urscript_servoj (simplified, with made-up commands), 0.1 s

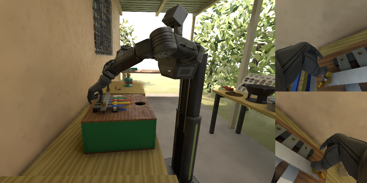R joints 99 33 -115 105 52 -69 98, 561 -118 1084, 0 0 -100, 98 -22 0, 29, tips 16 9 105, 13 64 105, 5 36 62, -8 33 55, -18 33 50. L joints 101 34 -119 95 57 -57 87, 610 158 1084, 0 -1 -100, -98 -18 0, 16, tips 12 -21 104, 13 -64 105, 5 -36 63, -8 -33 55, -18 -33 50. Torso joints 878. Base. Camera 587 861 1318, -28 -93 -25, -96 28 2
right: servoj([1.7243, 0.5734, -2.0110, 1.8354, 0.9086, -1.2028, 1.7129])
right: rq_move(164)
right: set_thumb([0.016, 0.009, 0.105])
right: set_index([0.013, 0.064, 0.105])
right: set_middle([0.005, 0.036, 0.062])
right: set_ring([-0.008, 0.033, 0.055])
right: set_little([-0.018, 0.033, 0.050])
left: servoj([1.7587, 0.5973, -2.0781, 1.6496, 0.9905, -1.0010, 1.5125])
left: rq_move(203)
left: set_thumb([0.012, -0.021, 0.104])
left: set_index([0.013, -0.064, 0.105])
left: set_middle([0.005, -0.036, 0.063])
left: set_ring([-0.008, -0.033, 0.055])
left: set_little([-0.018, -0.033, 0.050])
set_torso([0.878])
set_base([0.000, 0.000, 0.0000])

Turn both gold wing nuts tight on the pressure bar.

right: servoj([1.7227, 0.5947, -2.0126, 1.8114, 0.9091, -1.1772, 1.6800])
right: rq_move(221)
right: set_thumb([0.016, 0.018, 0.104])
right: set_index([0.013, 0.063, 0.105])
right: set_little([-0.017, 0.033, 0.049])
left: servoj([1.7619, 0.6036, -2.0765, 1.7055, 0.9664, -1.0315, 1.5579])
left: rq_move(189)
left: set_thumb([0.017, -0.016, 0.105])
left: set_middle([0.005, -0.036, 0.062])
left: set_little([-0.018, -0.033, 0.051])
set_base([0.000, 0.000, -0.0002])
